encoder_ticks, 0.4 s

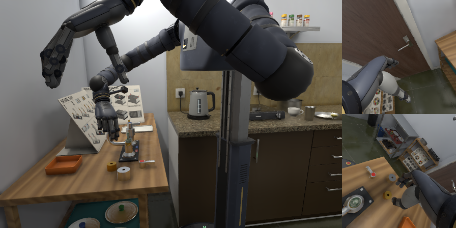R joints 61 34 -90 93 93 -47 -51, 441 -35 137, 1 0 -100, -16 99 0, 38, tips 15 21 124, 24 73 125, 6 73 126, -10 40 66, -21 39 60. L joints 24 51 0 120 50 -97 23, 495 359 376, 0 0 -100, -100 0 0, 96, tips 15 12 123, 21 -106 124, 4 -106 125, -13 -107 122, -28 -104 102. Torso joints 910. Base. Camera 491 762 392, -34 -91 -22, -94 35 -1
2736,2433,1021,3106,3105,1508,1463,38,15,21,124,24,73,125,6,73,126,-10,40,66,-21,39,60,2316,2629,2052,3418,2615,949,2313,96,15,12,123,21,-106,124,4,-106,125,-13,-107,122,-28,-104,102,910,0,0,2048

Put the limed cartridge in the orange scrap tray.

2719,2566,1004,3290,2903,1594,1787,38,15,20,125,24,72,126,6,73,126,-11,40,66,-21,39,59,2316,2630,2052,3419,2614,950,2313,96,15,12,123,21,-106,124,4,-106,125,-13,-107,122,-28,-104,102,910,0,0,2048
